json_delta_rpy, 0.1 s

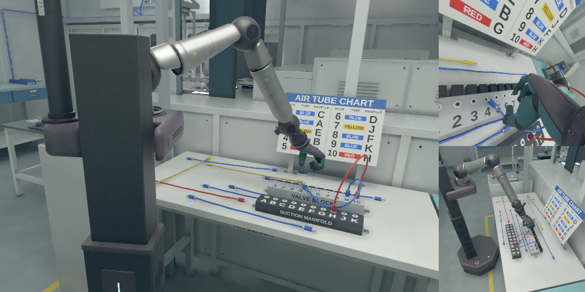R 387 -547 112, -9 -7 -99, 50 -86 2, 15, tips 18 26 106, 17 68 107, 6 44 74, -10 41 67, -21 39 59. Base. Camera -753 -289 554, 95 8 -29, 9 -100 2

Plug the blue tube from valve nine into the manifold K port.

{"arm": {"position": {"x": -0.5, "y": 0.3, "z": -5.6}, "rotation": {"roll": 1.0, "pitch": -1.5, "yaw": -1.3}, "grip": 0.16}}
